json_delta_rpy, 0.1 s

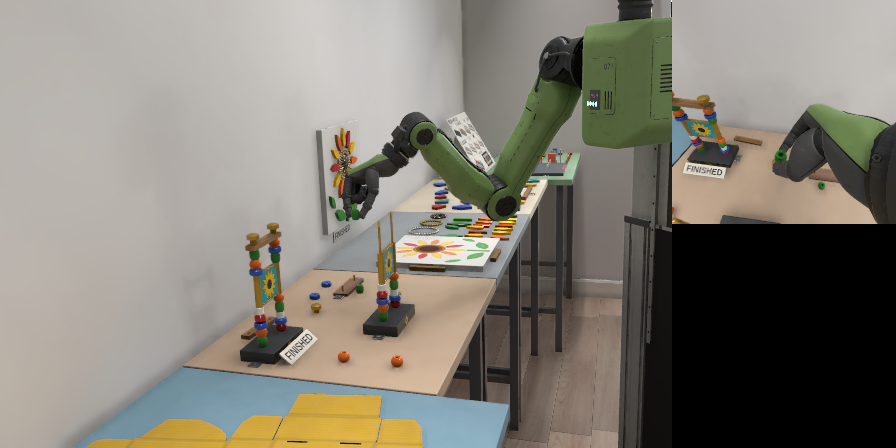R 561 -259 231, 38 27 -88, 60 -80 1, 7, tips 15 30 124, 16 60 125, 6 45 63, -10 42 56. Base. Camera 1132 1142 554, -34 -91 -22, -93 36 -6

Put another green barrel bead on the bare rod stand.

{"arm": {"position": {"x": -12.8, "y": 13.7, "z": 12.1}, "rotation": {"roll": 0.5, "pitch": -0.5, "yaw": 1.1}, "grip": 0.00}}
